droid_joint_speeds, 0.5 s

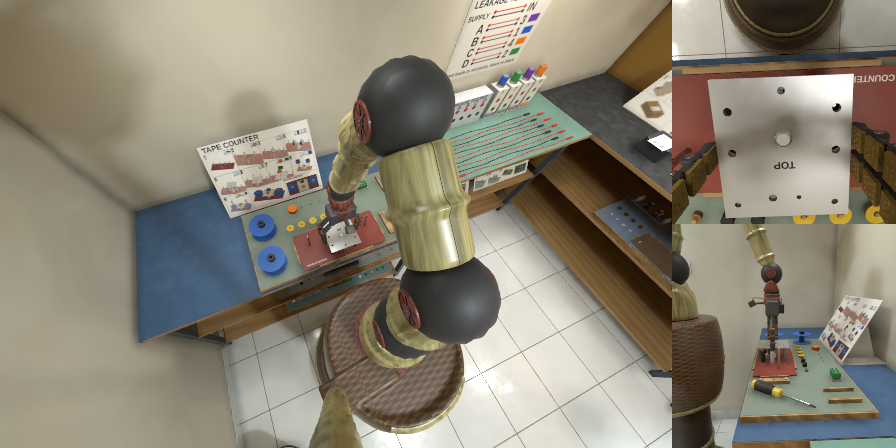R joints 9 1 44 114 0 21 -3, 409 -57 888, 0 0 -100, 10 99 0, 115. Torso joints 254. Camera 34 160 1728, 43 -23 -87, -47 -88 0

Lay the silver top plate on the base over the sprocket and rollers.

[0.00, 0.03, 0.02, -0.01, 0.00, -0.04, 0.00, 0.20, 0.000]
